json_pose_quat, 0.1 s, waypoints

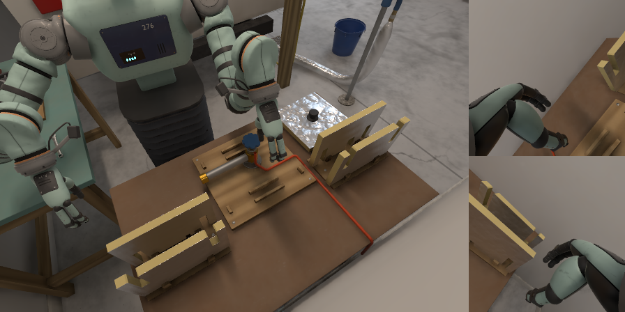R 522 -238 245, -1 0 -100, 100 5 -1, 51, tips 13 7 105, 18 71 106, 3 71 105. L 559 199 277, 0 1 -100, -100 -3 0, 51, tips 13 -7 105, 18 -71 106, 4 -71 105. Base. Camera 857 32 725, -56 16 -81, 36 93 -6
{"right": {"position": [0.522, -0.238, 0.245], "rotation": [0.006, -0.689, -0.725, 0.003], "gripper": 0.051, "thumb": [0.013, 0.007, 0.105], "index": [0.018, 0.071, 0.106], "middle": [0.003, 0.071, 0.105]}, "left": {"position": [0.559, 0.199, 0.277], "rotation": [0.002, -0.718, 0.696, 0.002], "gripper": 0.051, "thumb": [0.013, -0.007, 0.105], "index": [0.018, -0.071, 0.106], "middle": [0.004, -0.071, 0.105]}, "base": [0.000, 0.000, 0.000]}

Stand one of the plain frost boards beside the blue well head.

{"right": {"position": [0.575, -0.183, 0.225], "rotation": [0.002, -0.676, -0.737, 0.002], "gripper": 0.040, "thumb": [0.013, 0.011, 0.105], "index": [0.018, 0.066, 0.106], "middle": [0.003, 0.066, 0.105]}, "left": {"position": [0.566, 0.272, 0.257], "rotation": [0.000, -0.707, 0.707, 0.001], "gripper": 0.040, "thumb": [0.013, -0.010, 0.105], "index": [0.018, -0.066, 0.106], "middle": [0.004, -0.066, 0.105]}}
